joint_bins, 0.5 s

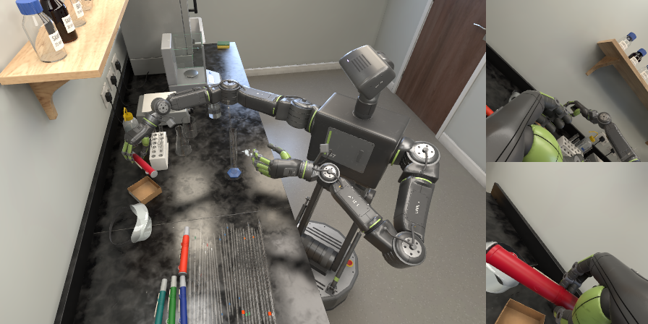R joints 107 85 -103 62 112 -40 -22, 515 -671 187, 34 1 -94, 93 -17 33, 22, tips 15 30 124, 23 67 125, 6 67 125, -10 43 56, -22 41 51. L joints 73 14 -76 124 11 -38 151, 317 -218 328, -32 -95 -1, -95 32 -7, 46, tips 15 -16 124, 21 -77 125, 4 -77 125, -13 -78 122, -27 -80 109. Torso joints 463. Camera 938 150 989, -57 -42 -71, -59 81 0

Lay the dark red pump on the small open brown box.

76 118 125 115 189 171 80 19 128 128 128 128 128 128 128 128 128 128 128 128 128 128 128 128 128 128 128 128 128 128 123 128 128 128 128 128 128 128 128 128 128 128 128 128 128 128 128
